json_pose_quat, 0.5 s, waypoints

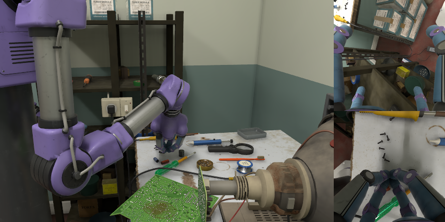R 464 -176 801, 27 34 -90, 15 -94 -31, 2, tips 0 -10 180, 11 0 180, 0 11 181, -11 1 181. L 332 280 744, 43 -64 -64, -90 -36 -24, 195, tips 0 110 179, 110 0 179, 0 -110 179, -110 0 179. Camera -247 -779 1233, 73 62 -30, 65 -76 0
{"right": {"position": [0.464, -0.176, 0.801], "rotation": [0.167, -0.973, -0.053, -0.150], "gripper": 0.002, "thumb": [0.000, -0.010, 0.180], "index": [0.011, 0.000, 0.180], "middle": [0.000, 0.011, 0.181], "ring": [-0.011, 0.001, 0.181]}, "left": {"position": [0.332, 0.280, 0.744], "rotation": [0.137, 0.720, -0.548, 0.403], "gripper": 0.195, "thumb": [0.000, 0.110, 0.179], "index": [0.110, 0.000, 0.179], "middle": [0.000, -0.110, 0.179], "ring": [-0.110, 0.000, 0.179]}}

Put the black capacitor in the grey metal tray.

{"right": {"position": [0.483, -0.174, 0.813], "rotation": [0.217, -0.954, -0.136, -0.156], "gripper": 0.041, "thumb": [0.000, -0.031, 0.179], "index": [0.032, 0.000, 0.179], "middle": [0.000, 0.032, 0.179], "ring": [-0.032, 0.001, 0.179]}}
